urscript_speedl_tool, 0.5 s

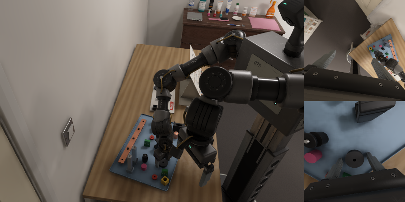R 116 1153 805, 0 100 0, 79 0 61, 72. L 144 614 418, 0 100 0, -46 0 89, 110. Base. Camera 1952, 3 66 75, 100 -5 0

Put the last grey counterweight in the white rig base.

speedl(in_tool([0.000, 0.002, -0.026, 0.00, 0.00, 0.00]), a=5) # right
rq_move(157) # right
speedl(in_tool([0.000, 0.000, 0.000, 0.00, 0.00, 0.00]), a=5) # left
rq_move(0) # left
set_base([0.000, 0.000, 0.000])
